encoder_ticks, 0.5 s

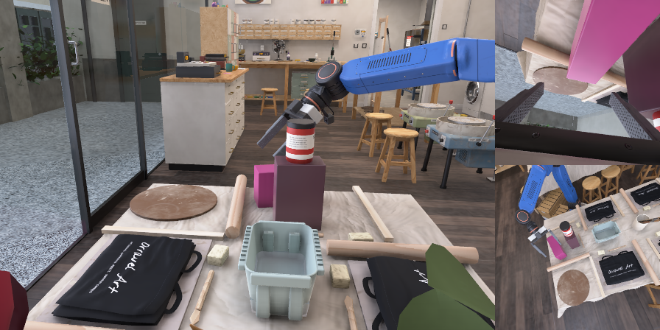R joints 81 8 95 45 59 -76, 550 -746 164, 66 -26 -70, 37 93 0, 128. Camera 1270 25 455, -60 -73 -31, -77 63 1
2966,2139,3124,2563,2722,1179,128

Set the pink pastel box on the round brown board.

3047,2034,3255,2567,2707,1160,128
